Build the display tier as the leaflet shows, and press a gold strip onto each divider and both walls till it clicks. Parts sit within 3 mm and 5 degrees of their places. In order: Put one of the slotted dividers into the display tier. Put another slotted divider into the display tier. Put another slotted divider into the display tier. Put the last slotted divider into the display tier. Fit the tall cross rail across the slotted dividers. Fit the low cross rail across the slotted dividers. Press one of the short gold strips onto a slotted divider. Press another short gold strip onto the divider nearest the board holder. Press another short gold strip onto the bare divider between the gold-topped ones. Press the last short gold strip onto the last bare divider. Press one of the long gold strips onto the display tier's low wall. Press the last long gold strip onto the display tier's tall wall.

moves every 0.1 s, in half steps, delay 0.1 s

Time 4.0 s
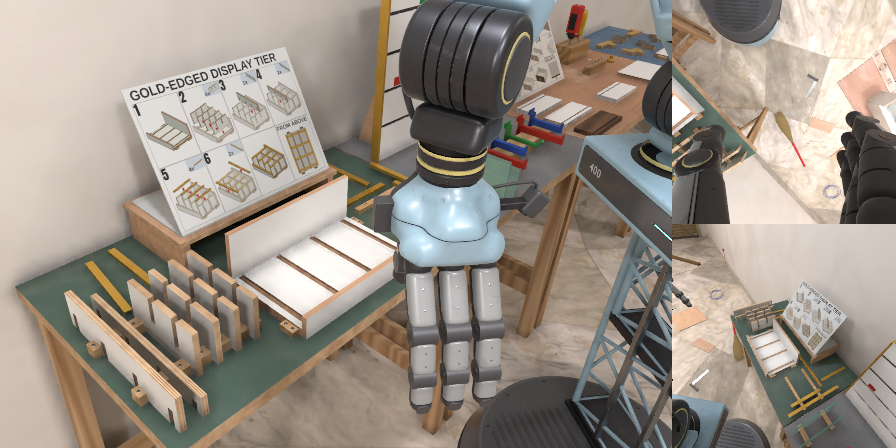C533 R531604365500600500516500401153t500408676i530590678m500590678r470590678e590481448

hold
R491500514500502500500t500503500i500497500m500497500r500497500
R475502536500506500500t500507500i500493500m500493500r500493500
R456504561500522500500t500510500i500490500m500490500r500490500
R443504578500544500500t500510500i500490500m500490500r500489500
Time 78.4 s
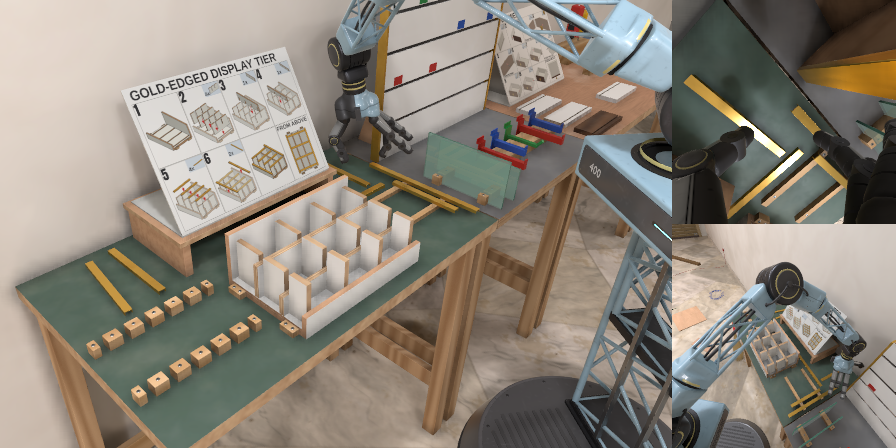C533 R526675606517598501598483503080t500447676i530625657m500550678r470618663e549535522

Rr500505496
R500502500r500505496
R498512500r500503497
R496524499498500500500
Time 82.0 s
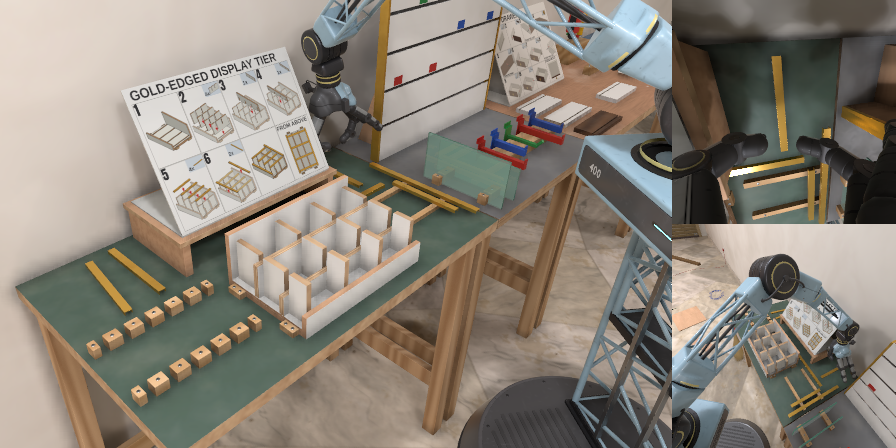C533 R508668601511599511572484567033t500469657i530625657m500525660r470624657e551529519

R497570517t500510496i500495504m500486493r500495504
R499548506t500502500i500500501m500499500r500501500
R500522500t500502499i500500501m500496499r500500501
Rt500499502i500503498m500507504r500503498
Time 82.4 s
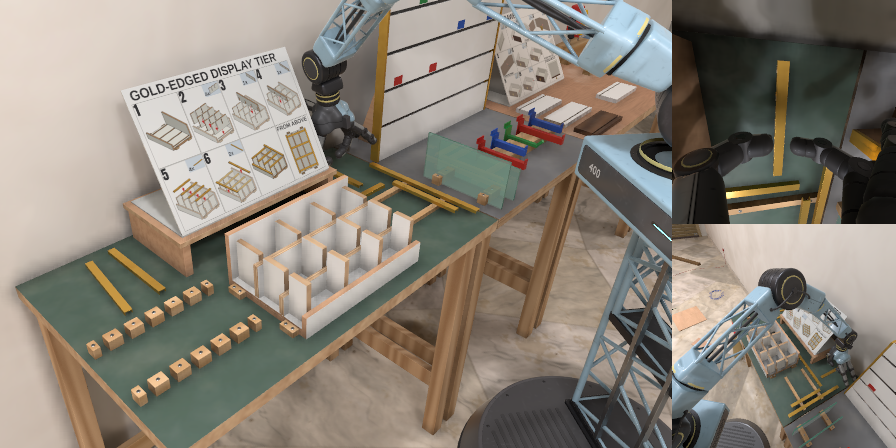C533 R507681604511599511567484572017t500476656i530622659m500516657r470622659e549538524

hold
hold
hold
Rm500501500
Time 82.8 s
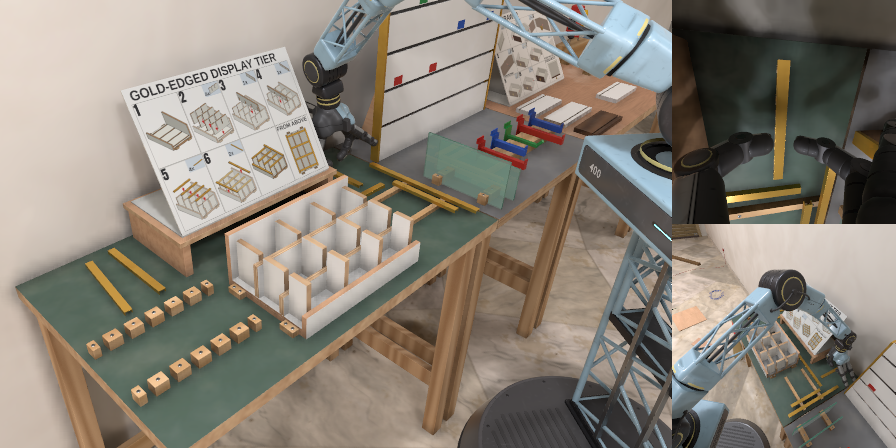C533 R507682604511599511568484572025t500475658i530625657m500523660r470625657e549539525

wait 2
R500518500
R500536500500500498500
R500540502
R500528502
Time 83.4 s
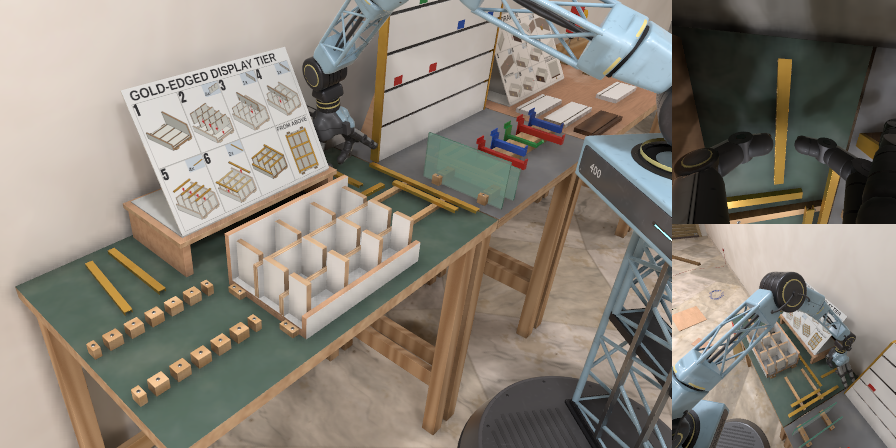C533 R507686604511599511567484572025t500475658i530625657m500523660r470625657e548542525

R502512500
hold
hold
hold
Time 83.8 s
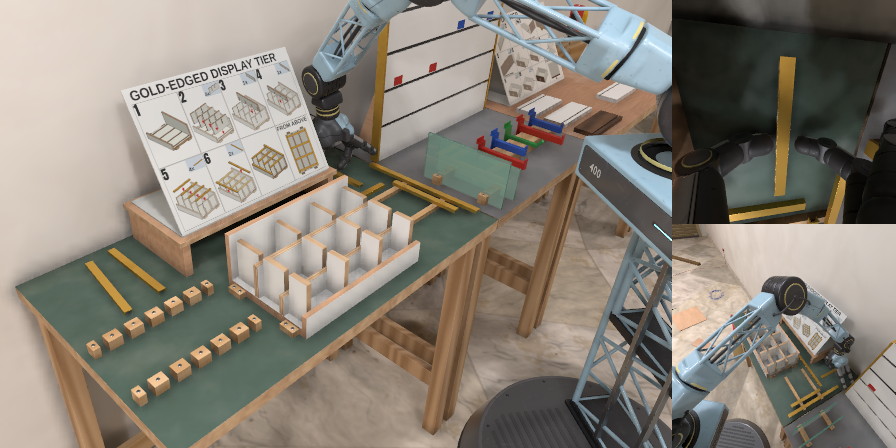C533 R507690605511599511567484572025t500475658i530625657m500523660r470625657e547544526

Rt500503500m500496500
Rt500505500m500495500
Rm500495500
Rm500495500
Rt500503501m500495500
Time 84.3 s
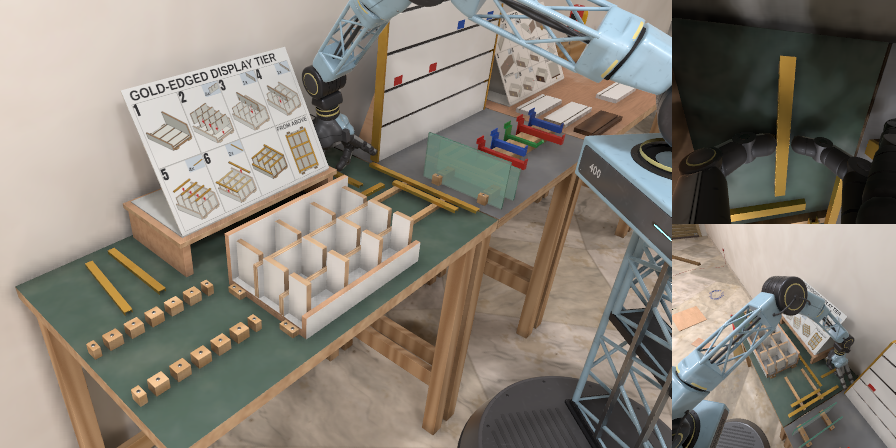C533 R507690605511599511567484572016t500479657i530625657m500519660r470625657e547544526

Rm500495500
Rt500503500m500495500
Rt500500499m500498499
Rt500501498i500498502m500495497r500498502
Ri500495504r500495504
Rt500503498i500494505m500494497r500494505
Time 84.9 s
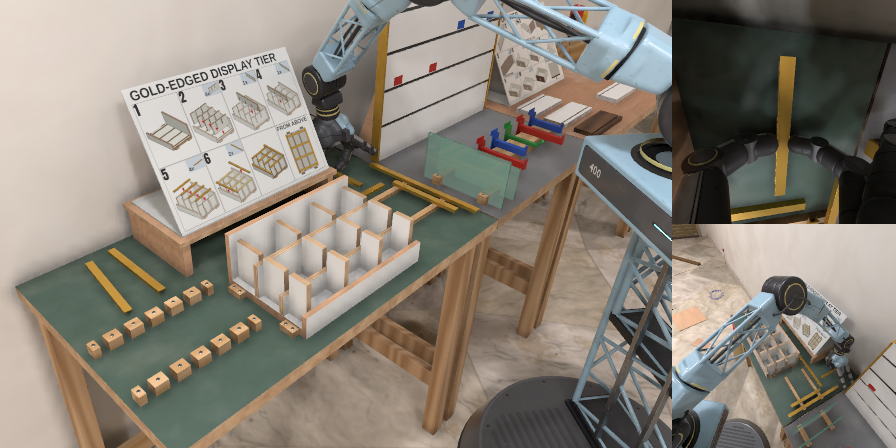C533 R507690605512599511567484572011t500481658i530625657m500514660r470625657e547544526

Ri500495504m500495498r500495504
Ri500494505r500494505
Ri500494505r500494505
hold
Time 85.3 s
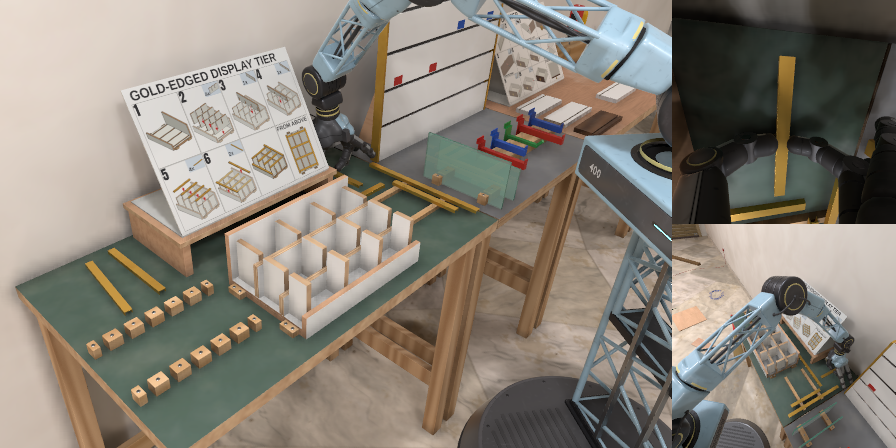C533 R507690605512599511567484572010t500481657i530617664m500514660r470617664e547544526

Ri500499501r500499501
Ri500502499r500501499
R500488500r500502498
R500468500
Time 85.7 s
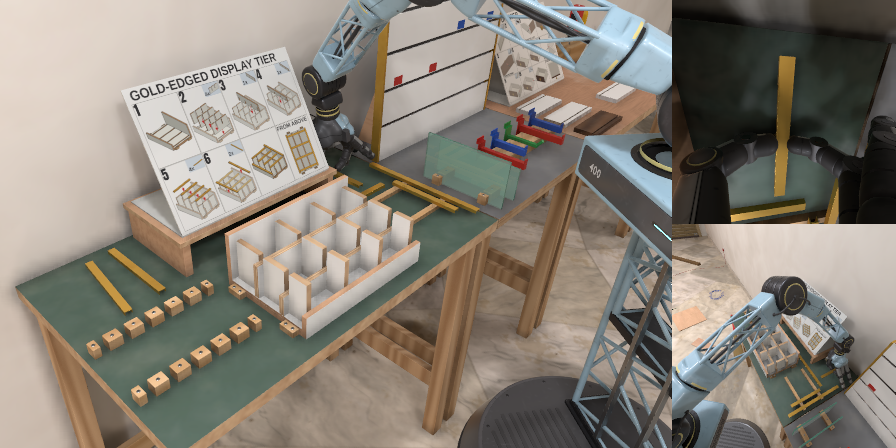C533 R507690605512599511567484572010t500481657i530615665m500513660r470614666e547544526

R500438500
R500410500
R500388500t500505498i500500499m500494497r500503498
R498376498502500498500i500499501m500493497r500502498
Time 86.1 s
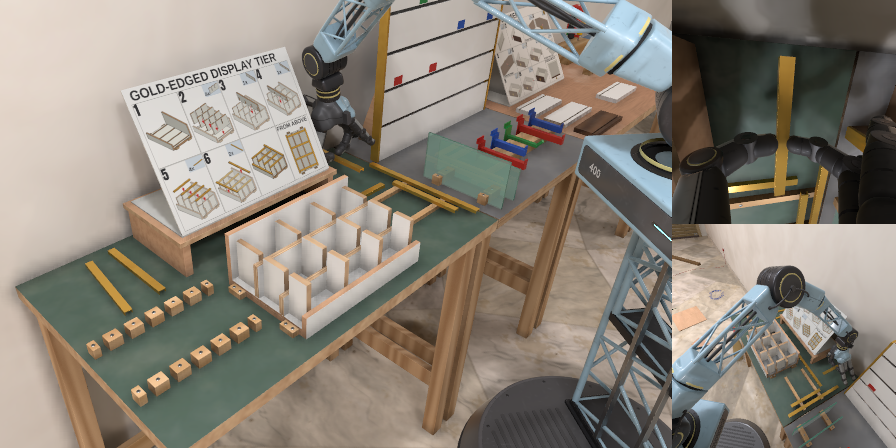C533 R507675605511599512567484572010t500481657i530614666m500513660r470611668e550536523

R498372498t500506498i500498501m500492496r500501499
R500372500501500496500t500506497i500499500m500491495r500499501
R502372500501500496500t500507497i500499500m500490495r500493504
R499374494503500495500i500501499
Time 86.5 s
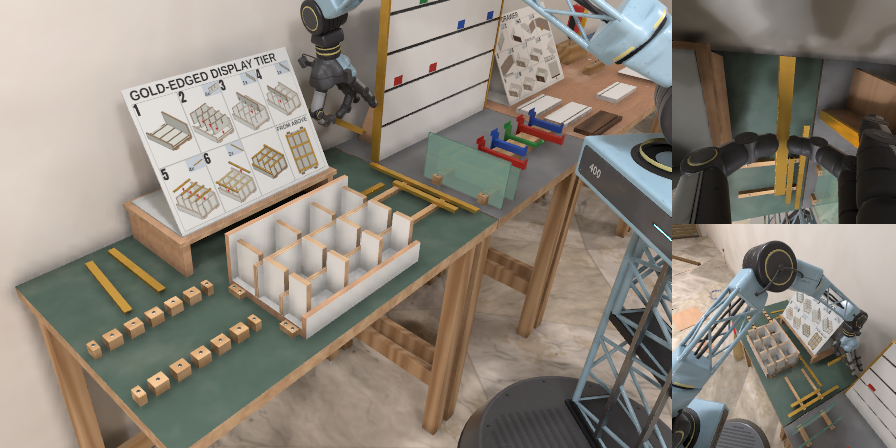C533 R507648605513598513567482572009t500481658i530607671m500513660r470612667e555521517

R505382474
R513396446503500495500i500504498r500494503e537430445
R523424415r500493504e538428429
R528458392503500495500e534436417
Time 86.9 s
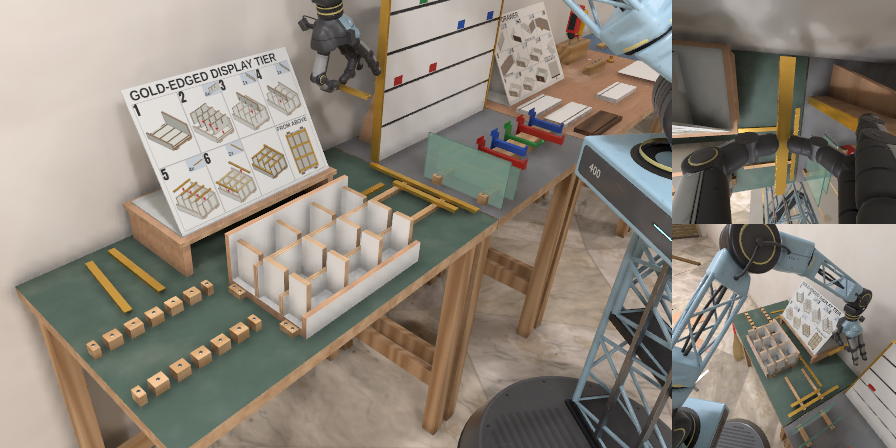C533 R509624597514598515567479572009t500482658i530606672m500514660r470603672e563507508

R532486379503500495500r500494503
R533498374503500495500i500499500r500497501
R530500373
R528500371501500496500i500498501r500498501
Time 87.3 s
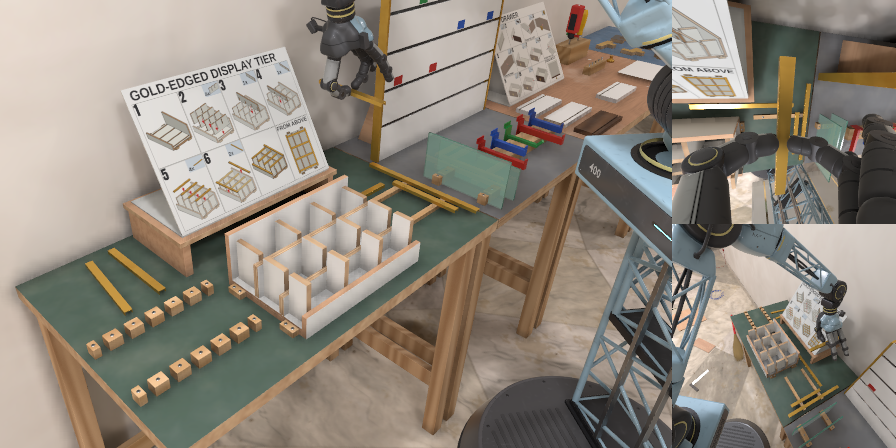C533 R516621572516597518566476571009t500482658i530607671m500514660r470596676e570494490

R524500372503500495500i500495503
R518502372503500495500
R507502370
R497500372501500496500
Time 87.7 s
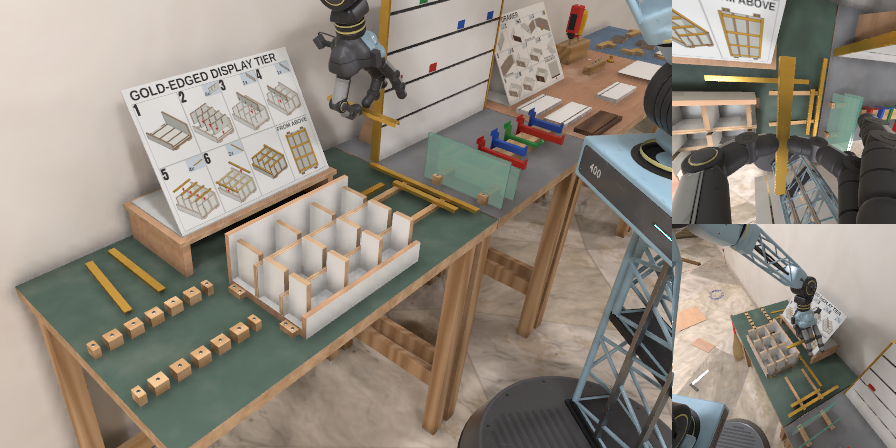C533 R521621545518596520566473570009t500482658i530602673m500514660r470595676e578486473

R486504374503500495500
R473512375503500495500
R468536388
R471568410502500498500e462536457
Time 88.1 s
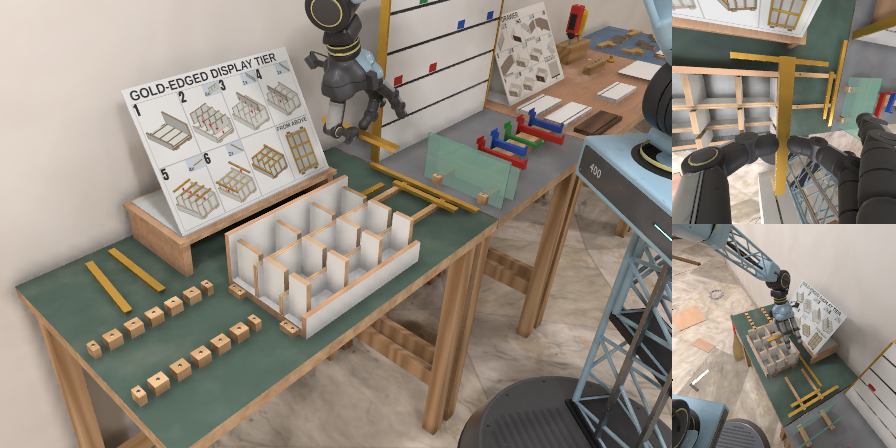C533 R518623518520595522565470570009t500482658i530602674m500514660r470595677e582485458

R478598435502500498500e444552467
R485616458502500498500e435564475
R493618475
R498608490
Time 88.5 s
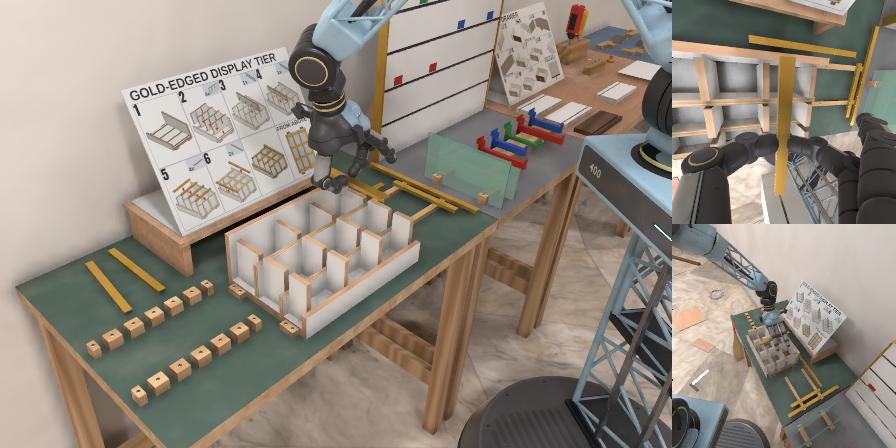C533 R514644505523594524565467569009t500482658i530602674m500514660r470595677e571496449

R499584496
R500560498
R500534500
hold
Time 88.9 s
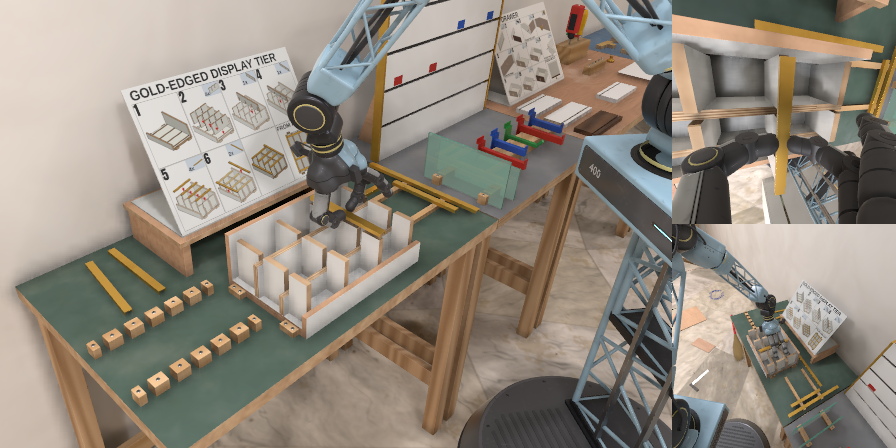C533 R513661504523595524565467569009t500482658i530601674m500514660r470595677e561507448

hold
hold
hold
hold
hold
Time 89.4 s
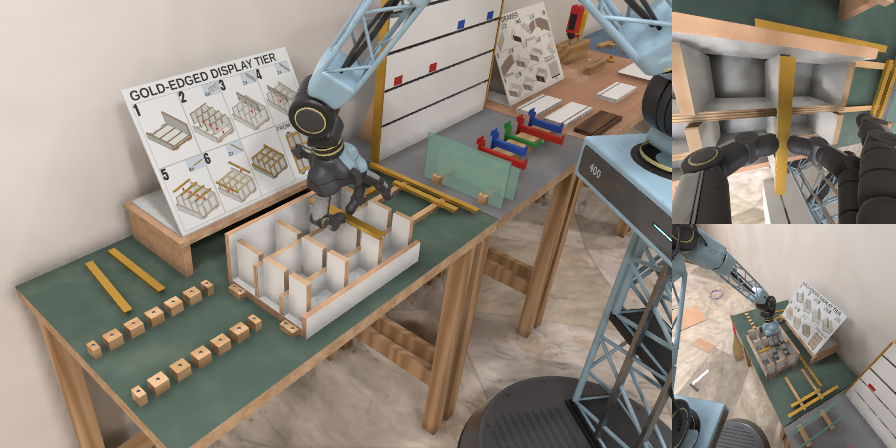C533 R513661504522595524565468569009t500482658i530601674m500514660r470595677e561507448

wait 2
R497502503502500498500
R493504506501500496500
R493508506
R499508504
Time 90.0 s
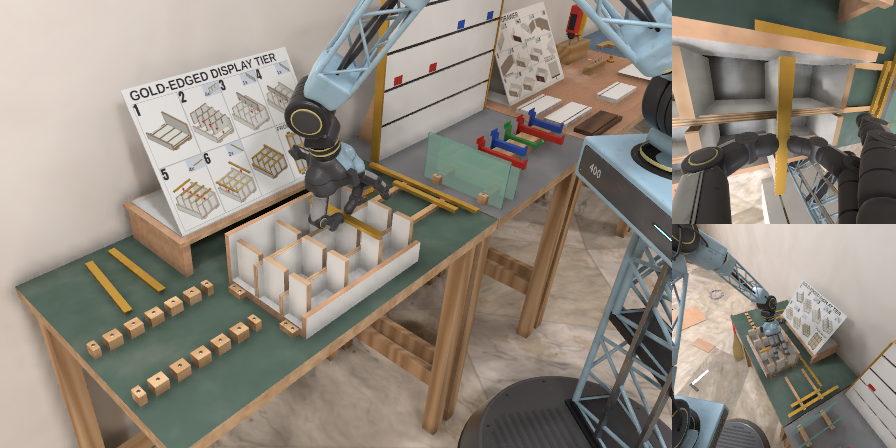C533 R512662505524594524564466569009t500482658i530601674m500514660r470595677e560509448

R502504502
R504502501
R505502505
R506500507
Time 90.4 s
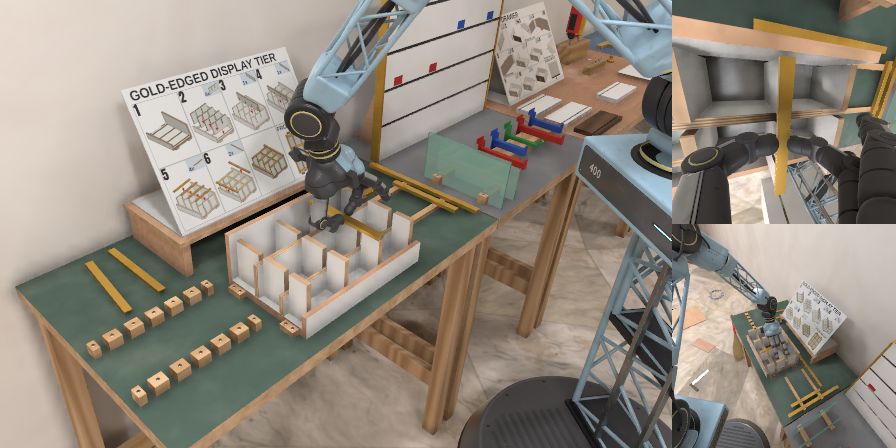C533 R513663506524594524564466569009t500482658i530601674m500514660r470595677e559510448

R503500503498500502500
R502502502495500505500
R502506500491500508500
R500506500490500508500
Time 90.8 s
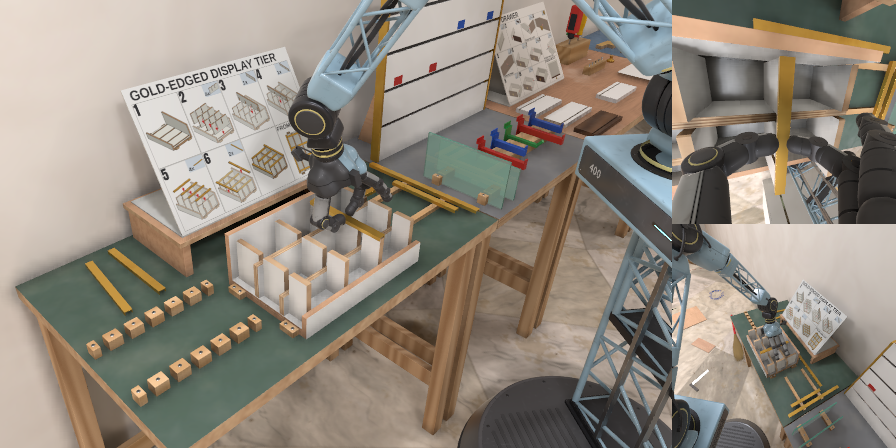C533 R513663506521595522565469570009t500481658i530601674m500513660r470595677e559509450

R498504498491500508500
R498502498493500508500
hold
hold
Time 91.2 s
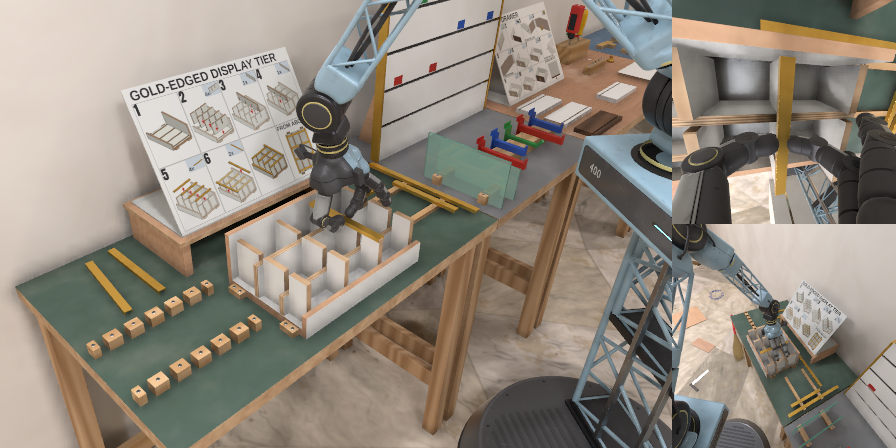C533 R513664506516597516566477571009t500482658i530601674m500514661r470595677e560505456

hold
R500508500t500510495m500485492r500502499
R500514500t500512493m500481489r500501499
R500520500
R500526502r500499500
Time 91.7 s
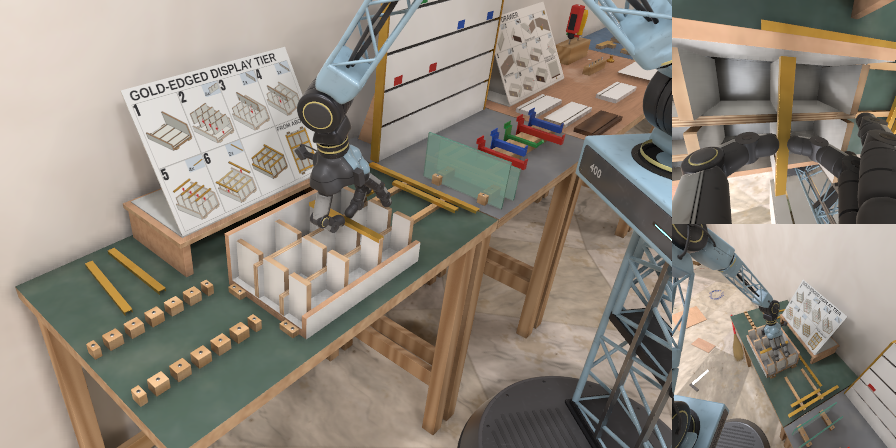C533 R513664506516597516566477571009t500482657i530601674m500514660r470596676e560505456

R502526502i500499500m500480489
hold
hold
Ri500497501
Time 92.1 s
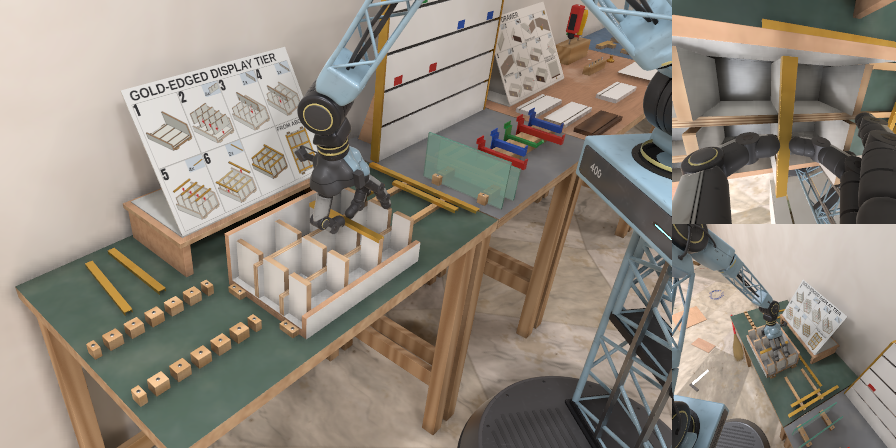C533 R513665505515597516566478572010t500483656i530600674m500516658r470595676e560506456

R500520502t500508497m500483494
R500512502t500503499i500499500m500494498
R502506502t500499500i500502499m500499500
R502504502m500501500
R500502502t500499500
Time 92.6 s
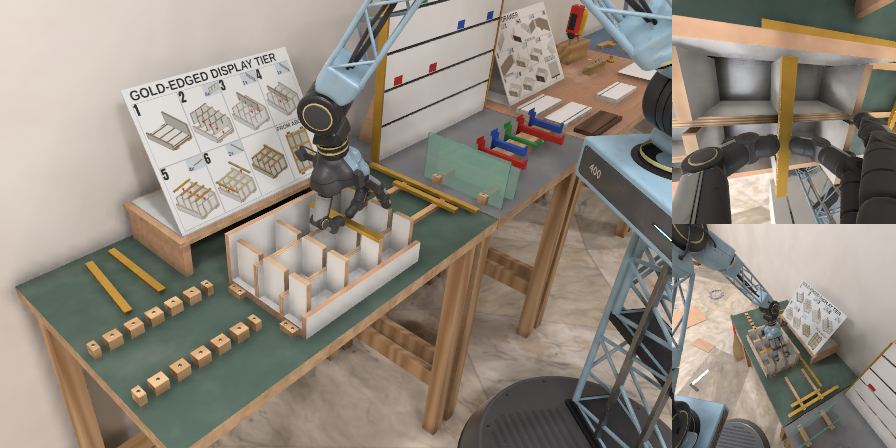C533 R513665505516597516566477572010t500482656i530599674m500516658r470595676e560506456

R500500502t500498500m500502501
Rt500496500m500504501
R500498500t500492501i500509495m500508501r500510495
R500496500t500492501i500515491r500519489
Ri500518488m500506501r500520488
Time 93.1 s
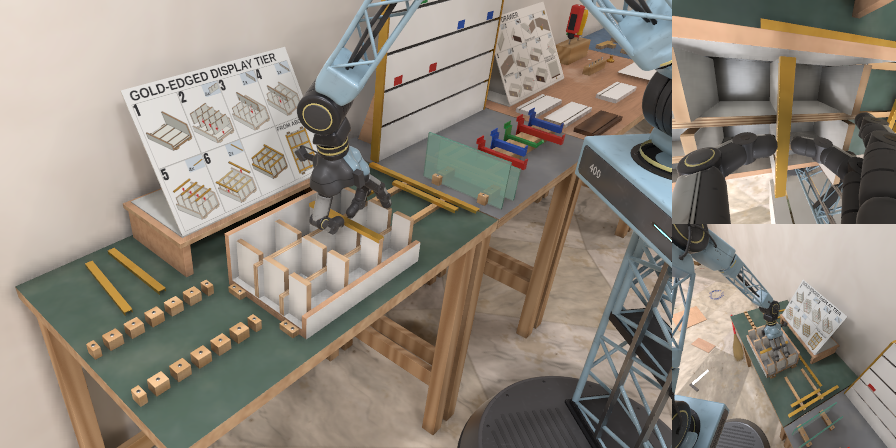C533 R513665506516597516566477571018t500479656i530601673m500520659r470596675e560506456

Rt500496501i500515489r500519487
Ri500511492r500513491
Ri500507494r500508494
R500498500r500504497
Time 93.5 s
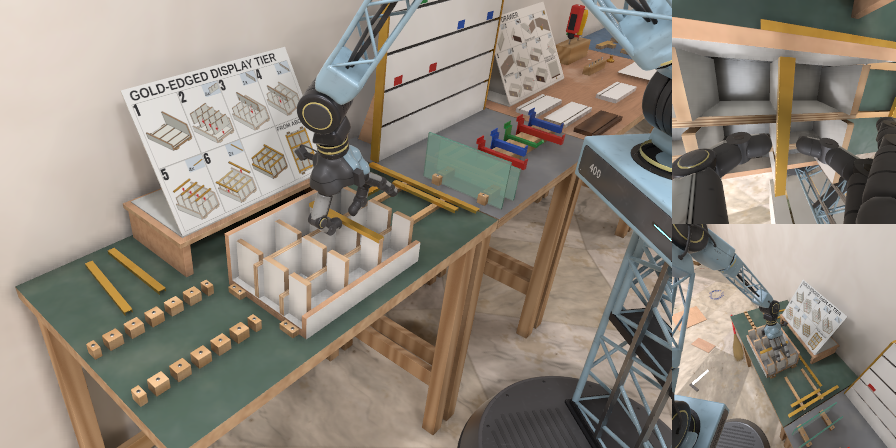C533 R513664506516597516566477571029t500473657i530621660m500525660r470620661e560505456

R500482500i500502498r500502498
R500464500
R500446500
R500440500r500503497
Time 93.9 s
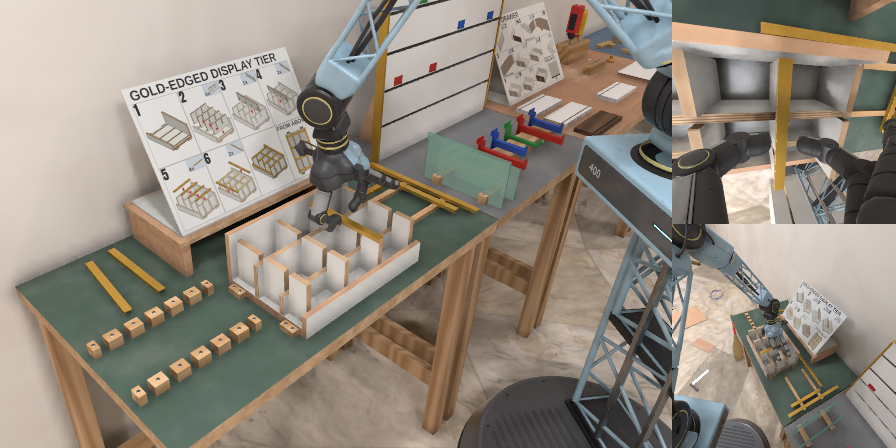C533 R513661506516597516566477571030t500472657i530624657m500525660r470623658e562503456

R500448500
R502466500
R500484500
hold
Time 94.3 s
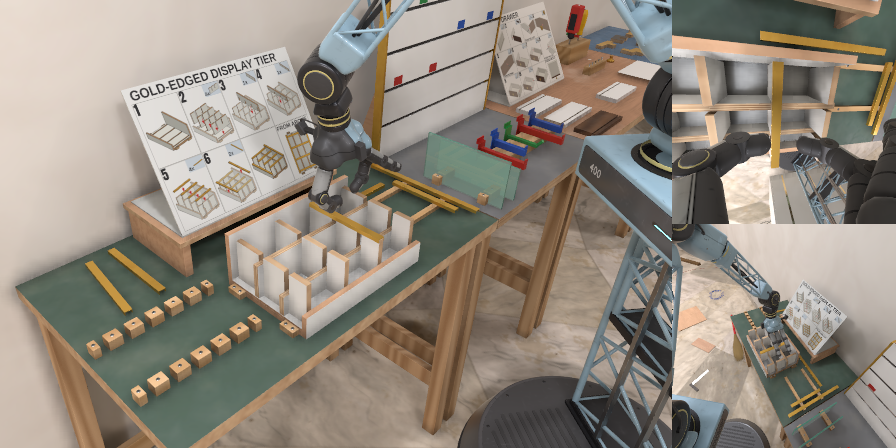C533 R513650506516597516566478571030t500472658i530624657m500525660r470622659e568497455

R500500500
hold
B501500500
B509500500
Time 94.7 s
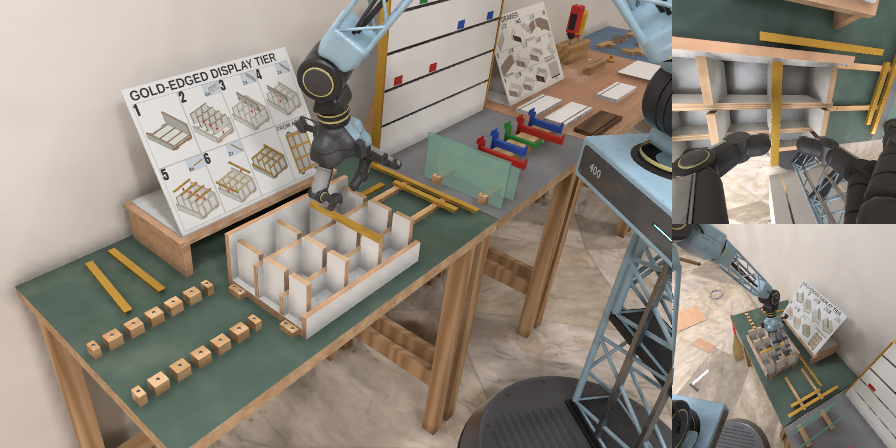C533 R513650506516597516566477571030t500472658i530624657m500525660r470623659e569497455

B524500500
B540500500
B550500500
B552500501
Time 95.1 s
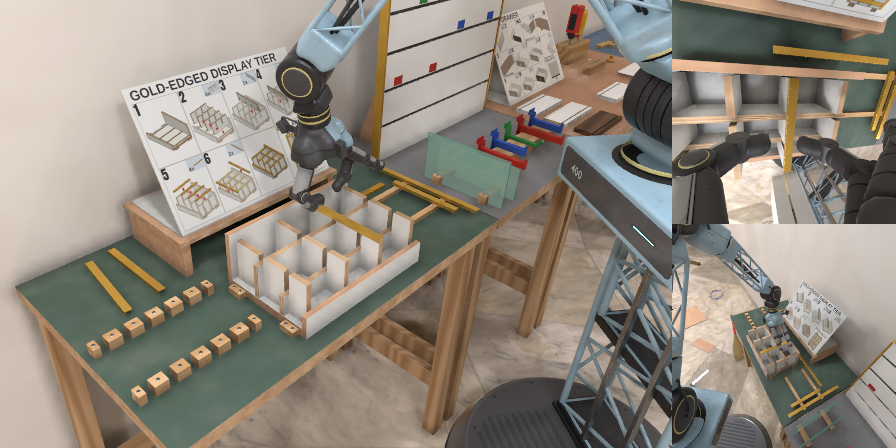C533 R501650504516597516566477571030t500472658i530624657m500525660r470623659e560497454

B547500501
B536500500
B520500500
hold
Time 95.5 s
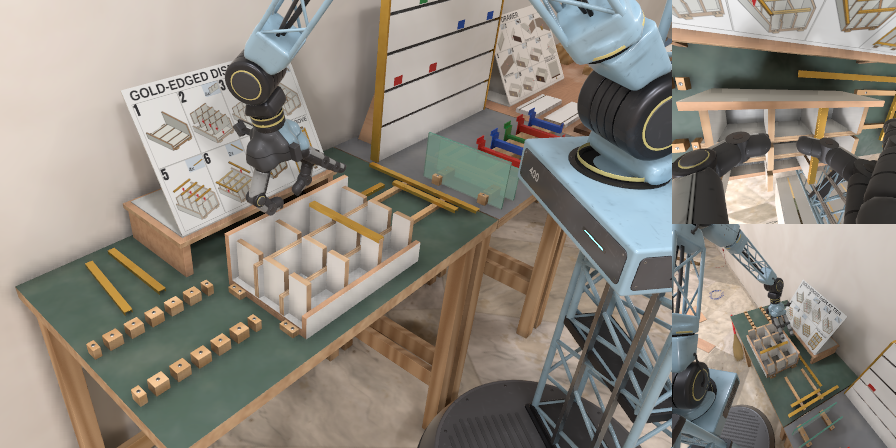C533 R483650501516597516566477571030t500472658i530624657m500525660r470623659e540497451

hold
hold
hold
R500472498500498500500t500502500m500498500r500502498
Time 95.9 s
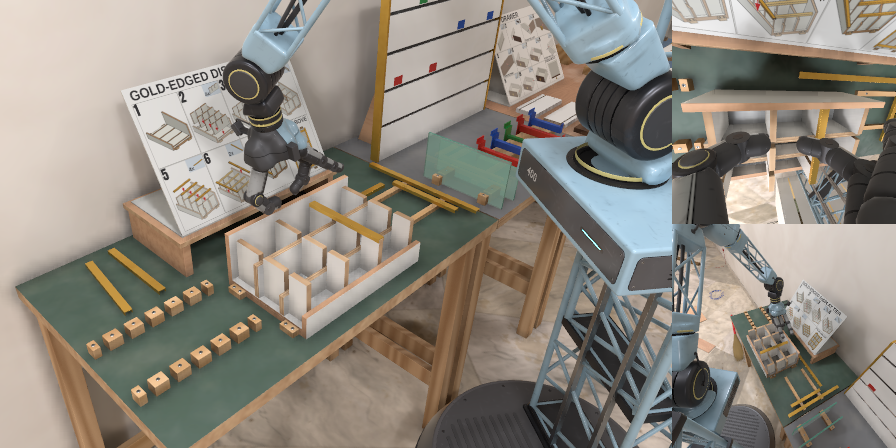C533 R483650501516597516566477572030t500472658i530624657m500525660r470623659e539497450

R499440496498494500500
R496408489496484499500t500505498i500495504m500492497r500499501
R491394477493470495500t500500501i500501500m500499500r500503497
R482394455491454494500t500504499i500498502m500493498r500501499
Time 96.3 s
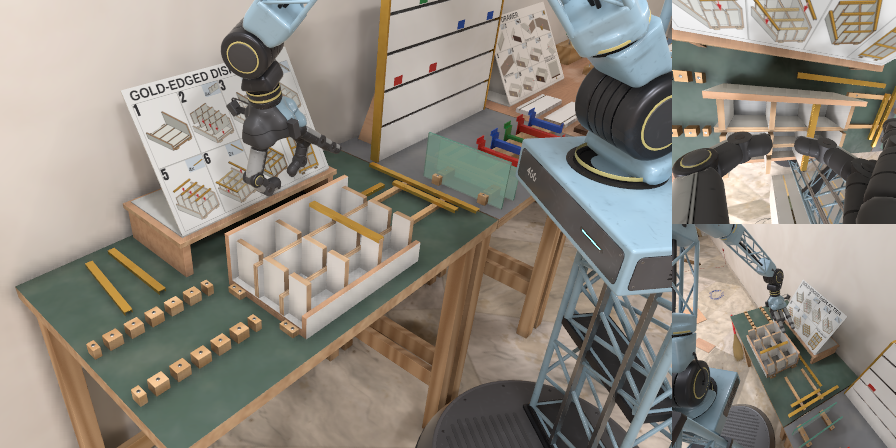C533 R482636499515598516560478577023t500475657i530622659m500521659r470621660e546491451

R473410432488442492500t500500501i500503498m500503502r500504496
R462440410488434492500
R452470398486430493500
R433490404486428493500r500505496
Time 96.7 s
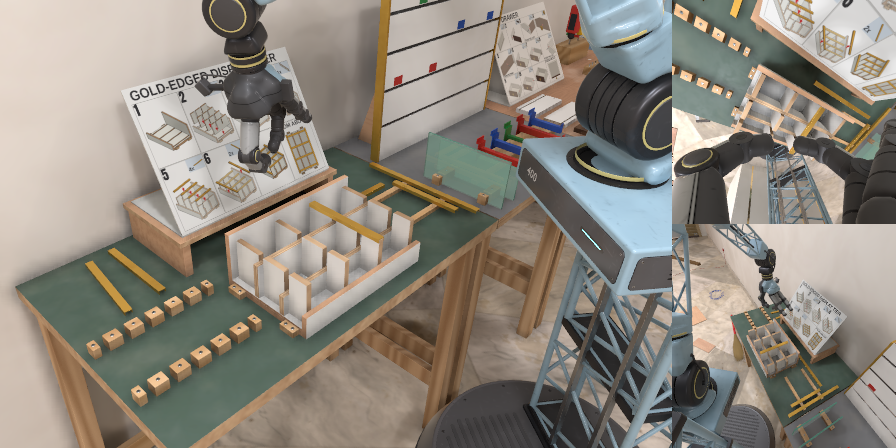C533 R476619483513598514520484597024t500475658i530625657m500522660r470621660e557482452

R412498423486428493500
R393502449487428495500r500503497
R382504474487430495500
R378502495487430497500
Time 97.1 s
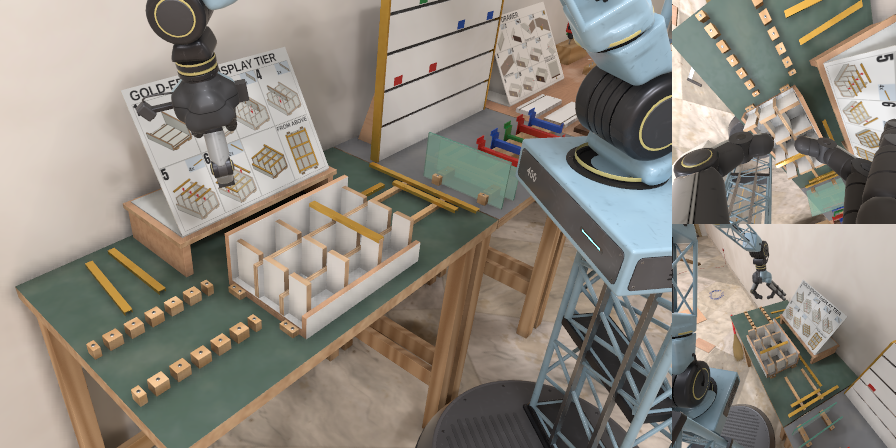C533 R457618469511599512467492594025t500475658i530625657m500523660r470625657e549488452

R375504510487428497500
R377504520487428499500
R379508526487428499500
R383518529490430500500
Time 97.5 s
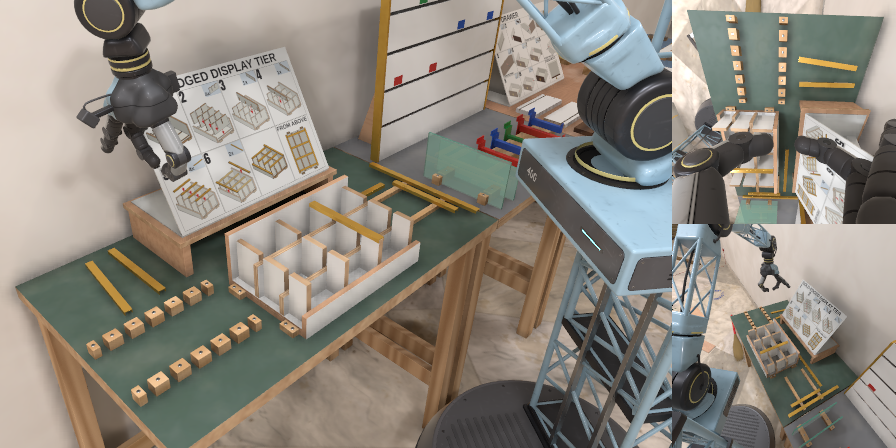C533 R431618470509599509424501564025t500475658i530625657m500523660r470625657e533501460

R388530530490432500500
R399548525490434500500
R411564523492436502500
R426582518492436502500
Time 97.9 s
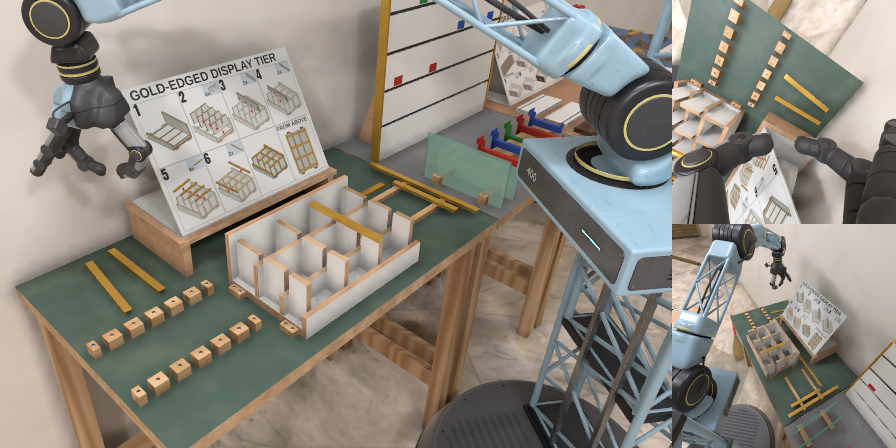C533 R409625475507600506402506519025t500475658i530625657m500523660r470625657e517522470

R438598515493432504500
R454616514493428504500
R471622510493428504500
R487626505495436503500
